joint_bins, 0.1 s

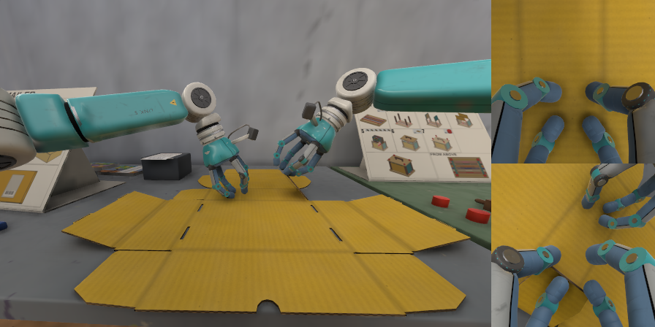R joints 76 49 -59 85 110 -65 45, 541 -94 74, 1 64 -77, 100 -2 0, 32, tips 0 -23 123, 23 0 123, 0 22 123, -15 0 121. L joints 74 25 -49 73 -100 83 -82, 546 20 20, 0 -41 -91, -72 -63 28, 30, tips 0 23 123, 22 0 123, 0 -21 123, -21 0 122. Torso joints 319. Base. Head 0 12. Camera 170 0 162, 98 0 -21, 0 -100 0

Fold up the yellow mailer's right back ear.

127 124 125 126 125 132 128 65 128 128 128 128 128 128 128 128 128 126 128 128 128 128 128 128 128 128 128 103 128 128 128 128 128 128 128 128 128 128 128 128 128 128 128 128 128 128
